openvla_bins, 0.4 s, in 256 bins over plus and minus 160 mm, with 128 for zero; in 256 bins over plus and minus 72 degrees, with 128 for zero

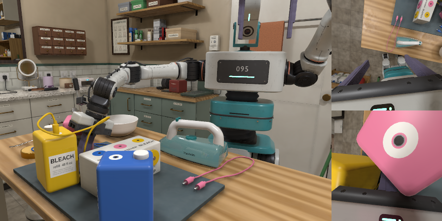R -275 176 764, -33 94 1, 60 20 77, 0. L 305 -234 756, -1 98 21, -93 -8 35, 128. Base. Camera 1224, 1 -98 -21

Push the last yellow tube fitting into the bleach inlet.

128 128 128 128 128 128 0 128 128 128 128 128 128 255 128 128 128
